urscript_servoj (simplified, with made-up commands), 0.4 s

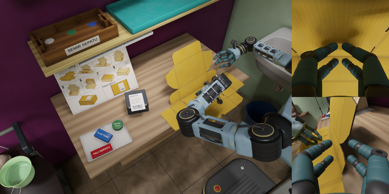R joints 44 30 -30 46 118 -81 10, 596 -187 870, 18 95 -25, 93 -24 -26, 30, tips 19 -23 131, 19 23 131, -19 23 131, -19 -23 131. L joints 64 23 -88 99 39 -81 -10, 501 26 801, 45 1 -89, 0 100 0, 6, tips 19 10 131, 19 -13 131, -19 -11 131, -19 11 131. Torso joints 659. Base. Camera -1 688 1786, 54 -32 -78, -56 -82 -5
right: servoj([0.7658, 0.5294, -0.5164, 0.7945, 2.0641, -1.4067, 0.1696])
right: rq_move(187)
right: set_thumb([0.019, -0.023, 0.131])
right: set_index([0.019, 0.023, 0.131])
right: set_middle([-0.019, 0.023, 0.131])
right: set_ring([-0.019, -0.023, 0.131])
left: servoj([1.1174, 0.3927, -1.5352, 1.7342, 0.6731, -1.4156, -0.1663])
left: rq_move(240)
left: set_thumb([0.019, 0.010, 0.131])
left: set_index([0.019, -0.013, 0.131])
left: set_middle([-0.019, -0.011, 0.131])
left: set_ring([-0.019, 0.011, 0.131])
set_torso([0.659])
set_base([0.000, 0.000, 0.0000])

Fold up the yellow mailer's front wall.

right: servoj([0.5046, 0.9207, -0.6101, 1.5452, 1.8002, -1.1487, 0.5000])
right: rq_move(186)
right: set_index([0.019, 0.024, 0.131])
left: servoj([1.1473, 0.3299, -1.4012, 1.3608, 1.1222, -1.4776, -0.5490])
left: rq_move(249)
left: set_thumb([0.019, 0.009, 0.132])
left: set_index([0.019, -0.010, 0.131])
left: set_middle([-0.019, -0.010, 0.132])
left: set_ring([-0.019, 0.010, 0.132])
set_base([0.000, 0.000, -0.0004])
